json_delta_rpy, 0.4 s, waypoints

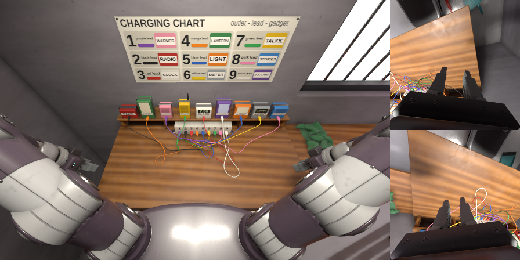R 296 -419 1028, 23 21 -95, -48 87 7, 25. L 301 419 1028, 24 -20 -95, 48 87 -6, 40. Base. Head 0 52. Camera 16 0 1621, 61 0 -79, 0 -100 0

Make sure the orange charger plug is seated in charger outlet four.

{"done": true}
